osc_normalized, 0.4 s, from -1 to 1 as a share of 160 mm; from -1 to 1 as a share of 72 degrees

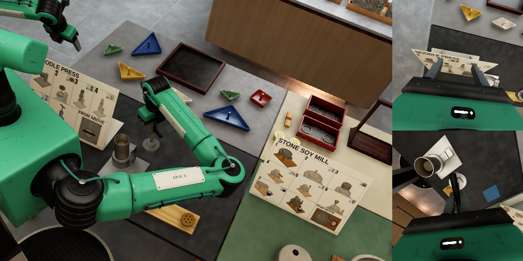R 503 -68 329, 1 -1 -100, 99 -13 1, 13. L 485 402 425, 36 15 -92, 34 -94 -1, 72. Base. Camera -114 -615 1337, 56 33 -76, 66 -73 17

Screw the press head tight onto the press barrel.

[-0.242, 0.179, 0.345, 0.002, 0.005, 0.203, 1.00, 0.000, 0.000, 0.000, 0.000, 0.000, 0.000, -0.30, 0.000, 0.000, 0.000]
